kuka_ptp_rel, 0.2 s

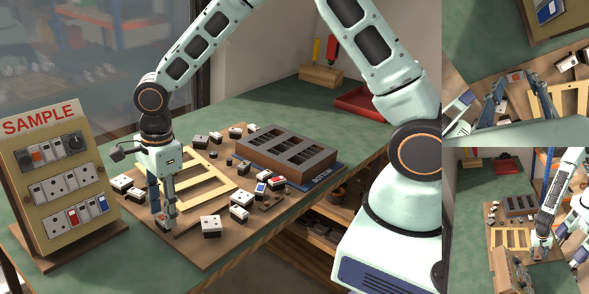R joints -4 36 20 105 -17 42 -38, 482 167 60, -1 0 -100, 95 -30 -1, 55. Torso joints 385. Base. Camera -5 668 611, 48 -73 -49, -83 -56 2

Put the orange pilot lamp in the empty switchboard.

PTP_REL {A1 -0.13, A2 0.49, A3 -0.16, A4 -0.02, A5 -0.22, A6 -0.44, A7 0.16}
